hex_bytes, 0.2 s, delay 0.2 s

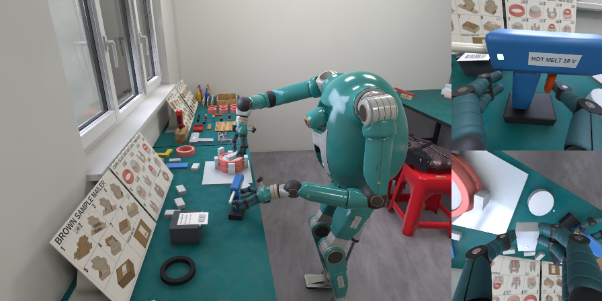R 32 578 1346, -18 96 -21, 46 -10 -88, 32, tips 0 -24 145, 12 26 146, -12 25 146. L 21 675 1087, -95 26 19, 20 0 98, 78, tips 0 48 145, 12 -47 147, -12 -47 147. Base. Camera 761, -2 39 92, 100 4 0

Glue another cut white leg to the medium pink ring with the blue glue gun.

7957437EE71D725C00DDC80080E8008007F18008007F37FB80080080080080080068B800800800800800800800800800800800800
